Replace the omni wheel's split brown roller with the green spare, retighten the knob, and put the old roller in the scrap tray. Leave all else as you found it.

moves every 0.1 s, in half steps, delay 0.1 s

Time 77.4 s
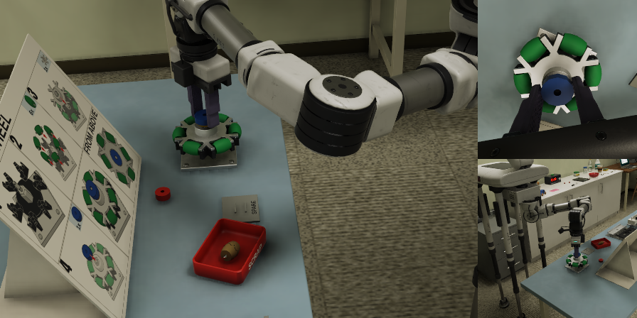C535 R473685549500600500562500422037e523640474

R498500500500612500500e502490500
R498500500500610500500
R498500500500610500500e500500500
R498500500500604500515
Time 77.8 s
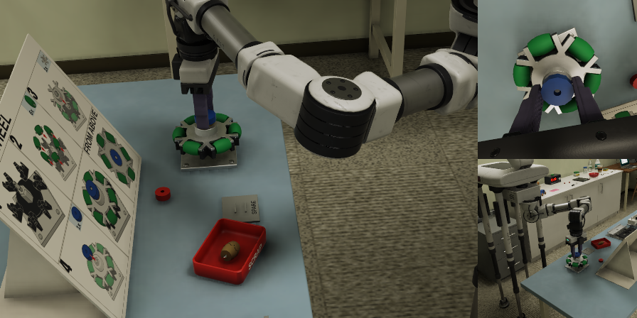C535 R473685549500600500477500403037e523640474

R498500500500566500507
hold
R498500500500504500500
R500500500500494500500
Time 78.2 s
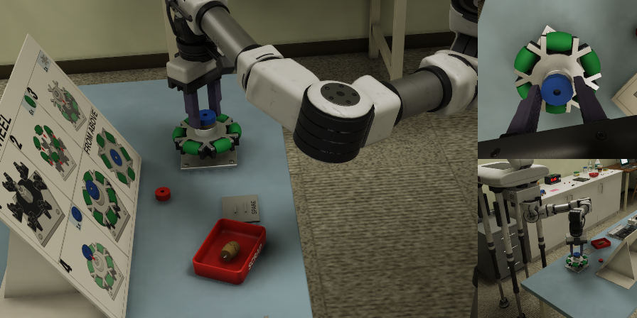C535 R473685549499600500433500425048e522642475

R500500500500456500500
R500500500500414500500
R500500500500394500500
R500500500500390500500
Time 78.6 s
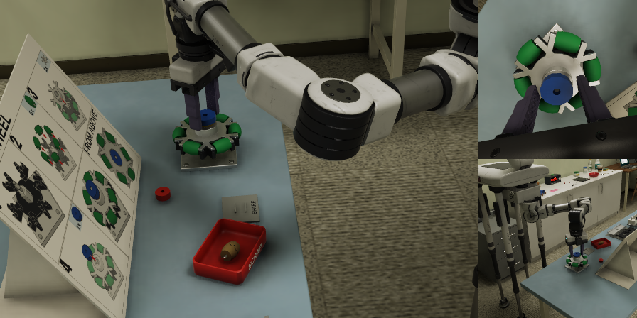C535 R473685549500600500459500409044e523640475

R500500500500390500500
R500500500500390500500
R500500500500390500500
R500500498500390500500
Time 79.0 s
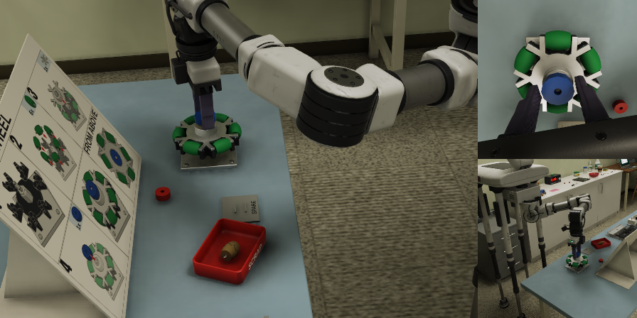C535 R473685549499600500537500407044e524636475

R500500500500390500500
R500500500500390500500
R500500500500390500500
R500498500500390500500
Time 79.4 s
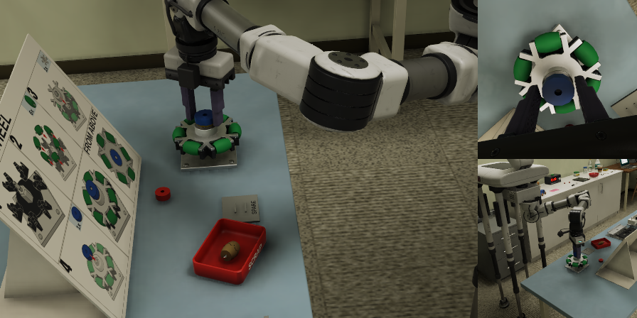C535 R473685549500600500593500463044e525630475

R502500500500390500500
R500500500500390500500e504488502
R500500500500390500500e500502500
R500500500500390500500
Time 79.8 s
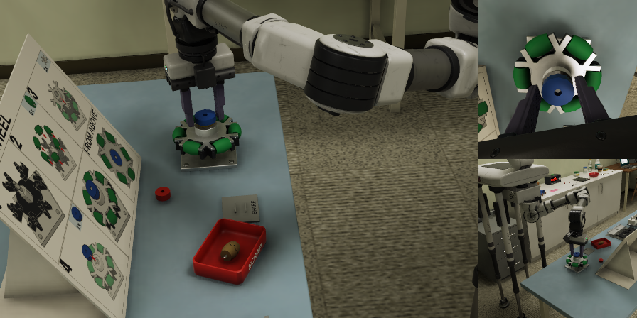C535 R473685549500600500591500541044e526625476

R500500500500390500500e498504500
R500500500498390500500e498506498
R500502500500390500500e500498500
R500500500500390500500e500504498
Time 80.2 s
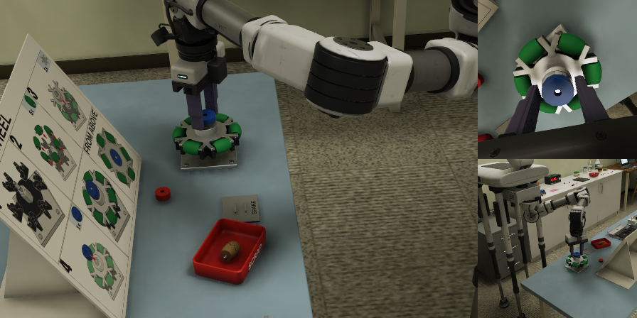C535 R473685549500600500533500594044e526626476

R500498500498390500500
R500500500498390500500e498502502
R500498500498390500500e498508498
R500502500500390500500
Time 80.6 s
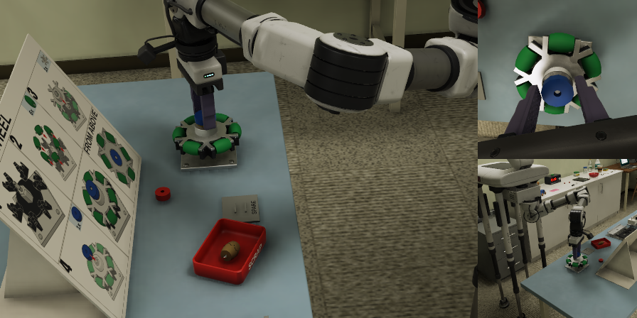C535 R473685549500600500455500589044e526625476

R500500502500390500500e500504498
R502500500500398500500e498506500
R500500500500434500500
hold
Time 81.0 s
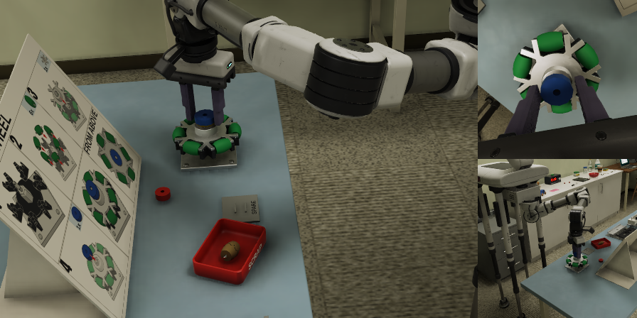C535 R473685549500600500408500539044e526626476

hold
R500500500500500500460
R500500500500500500460
R500500500500500500460
hold
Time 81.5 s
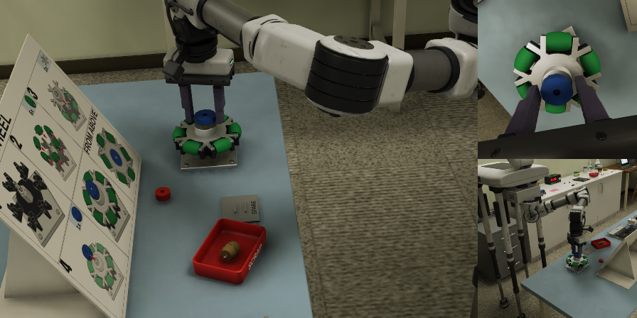C535 R473685549500600500402500520044e527625476

hold
R498500500500500500490
R498500500500500500490
R498500500500500500490
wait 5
R498500500500546500500
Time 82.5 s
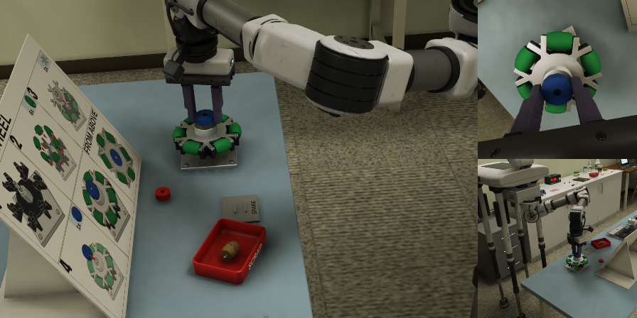C535 R473685549500600500402500520035e527625476

R498500500500590500500
R498500500500608500500
R498500500500610500500
R498500500502612500500e492536494
